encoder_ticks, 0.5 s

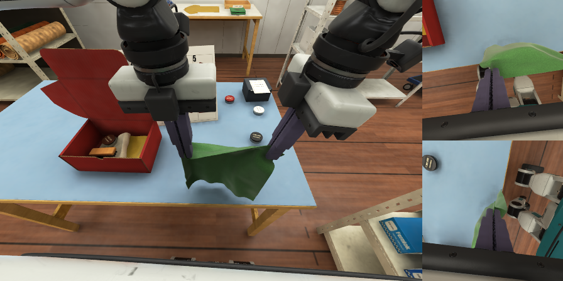R joints 133 40 -110 121 -55 76 -19, 337 -114 232, 0 12 -99, -100 -3 0, 2. L joints 115 29 -89 117 116 -90 90, 331 66 233, 0 -4 -100, 3 -100 4, 3. Torso joints 328. Base. Head 3 50. Camera 147 4 492, 64 3 -77, 5 -100 0
3561,2502,799,3429,1419,2913,1835,2,3358,2381,1039,3374,3368,1025,3071,3,328,0,0,2048,2082,2622

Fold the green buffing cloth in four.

3516,2488,755,3420,1361,2860,1824,0,3312,2379,995,3367,3302,1061,3052,0,328,0,0,2048,2083,2622
